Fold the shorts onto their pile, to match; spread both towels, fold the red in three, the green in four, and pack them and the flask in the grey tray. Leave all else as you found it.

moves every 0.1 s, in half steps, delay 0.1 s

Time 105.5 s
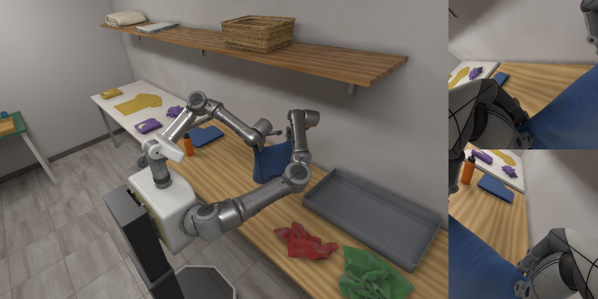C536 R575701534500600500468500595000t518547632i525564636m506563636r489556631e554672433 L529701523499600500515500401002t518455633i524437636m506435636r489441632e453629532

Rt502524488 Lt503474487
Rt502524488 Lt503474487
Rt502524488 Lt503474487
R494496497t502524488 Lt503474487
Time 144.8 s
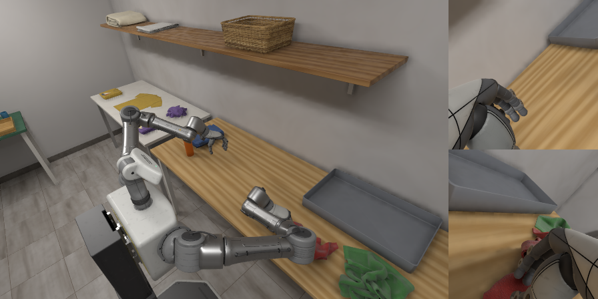C536 R550767450508600497594491468017t516534634i525568636m507566635r489567631e547701377 L470712546500600500410500457069t512492634i525407635m507407635r488406631e359645542

R500500498502510502500t499496501i500504500m500505500r500505500e500486514
R500500498502510502500m500503500r500503500
R500498498500510500500t499495501i500505500m500505500r500505500
R498500498500508500500t500498500i500502500m500502500r500502500e497500516
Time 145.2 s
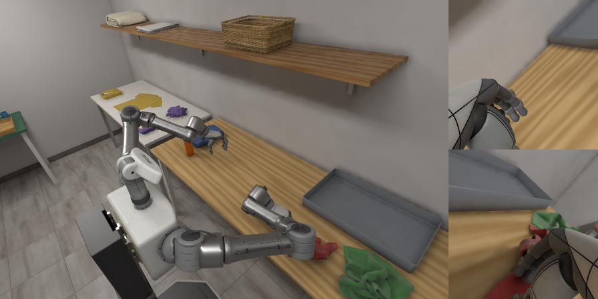C536 R550768450507600497592492461026t515530634i525572636m507571635r489572631e547698379 L470712546500600500410500457069t512492634i525407635m507407635r488406631e359645542

R498500500500508500500t499496500i500505500m500505500r500505500e500490514
R498500500502510502500t500499500i500501500m500501500r500501500e500488514
R498500498500510502500t499496500i500504500m500504500r500504500e500486514
R500498498500510500500t500499500i500501500m500501500r500501500
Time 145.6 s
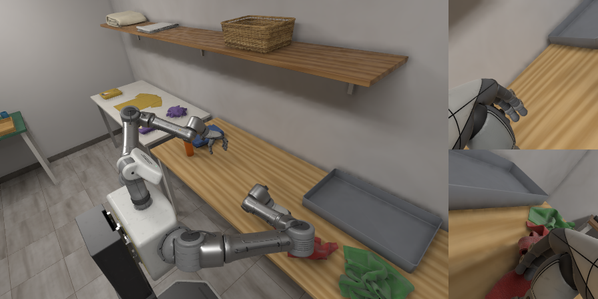C536 R549768450506600497589493455033t515526635i525575636m507575635r489576631e547697381 L470712546500600500410500457069t512492634i525407635m507407635r488406631e359645542

R500498498500510500500t499496500i500504500m500504500r500504500
R500500498502510502500t500499500i500501500m500501500r500501500e498498510
R500500498502510502500t499496500i500504500m500504500r500504500e500486512
R500500498500510500500t500499500i500501500m500501500r500501500
